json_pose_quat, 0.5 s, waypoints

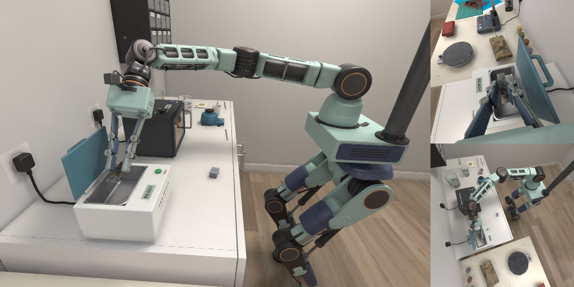R 684 362 150, 4 66 -75, 100 3 8, 22. Camera 452 778 422, 3 -89 -45, -100 -5 3
{"arm": {"position": [0.684, 0.362, 0.150], "rotation": [0.227, -0.641, -0.681, -0.272], "gripper": 0.022}}

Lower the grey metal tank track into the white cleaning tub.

{"arm": {"position": [0.687, 0.361, 0.121], "rotation": [0.228, -0.641, -0.681, -0.271], "gripper": 0.000}}
